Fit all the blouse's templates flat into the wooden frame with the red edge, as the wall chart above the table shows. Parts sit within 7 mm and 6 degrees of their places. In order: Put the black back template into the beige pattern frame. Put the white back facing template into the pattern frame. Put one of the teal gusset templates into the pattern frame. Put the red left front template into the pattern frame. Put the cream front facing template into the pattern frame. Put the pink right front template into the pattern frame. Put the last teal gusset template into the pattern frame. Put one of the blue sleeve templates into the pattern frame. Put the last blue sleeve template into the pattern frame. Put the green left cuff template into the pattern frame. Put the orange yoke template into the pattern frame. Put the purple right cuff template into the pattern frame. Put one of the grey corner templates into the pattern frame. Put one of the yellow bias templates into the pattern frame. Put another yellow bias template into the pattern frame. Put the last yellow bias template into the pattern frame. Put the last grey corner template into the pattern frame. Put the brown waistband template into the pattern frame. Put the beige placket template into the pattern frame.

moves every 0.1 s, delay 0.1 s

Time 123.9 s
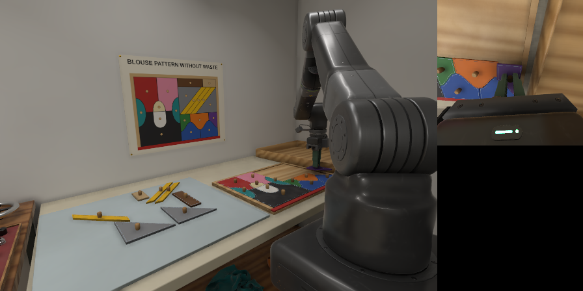C510 R602574487500600499570501571012e575455422

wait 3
R500504499
R500510499
R500512499
R500510499
R501506497
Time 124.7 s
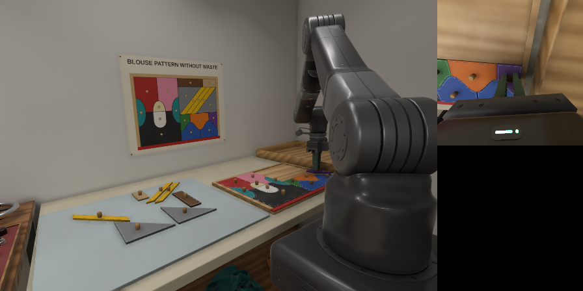C510 R602579487500600499570501571012e575458424

R502503497
R502500497
hold
hold
hold
R500499499500500500516
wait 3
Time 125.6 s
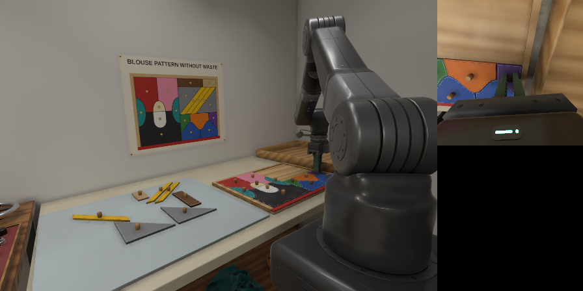C510 R603580486500600499570501571012e576458424

hold
hold
R499493499
R499483499
R495479496500499500500
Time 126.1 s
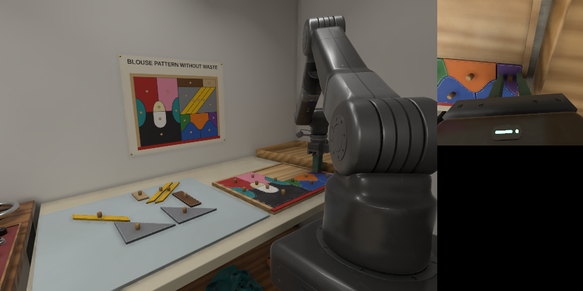C510 R603577486500600499570501571028e575456423

R487483490500497500500
R476488483500495500500
R466491476500494500500
R457494470500492500500
R449497465500490500500
